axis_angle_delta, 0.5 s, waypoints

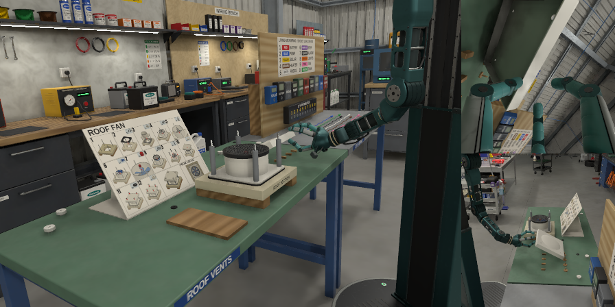R 253 -385 941, 67 -71 22, -15 16 98, 54, tips 0 -39 152, 30 17 151, -29 17 151. Base. Camera 928 851 1233, -30 -92 -26, -94 32 -6

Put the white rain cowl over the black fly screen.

position: 1.3 -1.2 -0.4; rotation: -0.72 -0.70 0.02 4.3; gripper: 5.6; thumb: 0.0 0.2 0.0; index: 0.2 0.1 0.1; middle: -0.2 0.2 0.1
base: 0.0 0.0 0.0
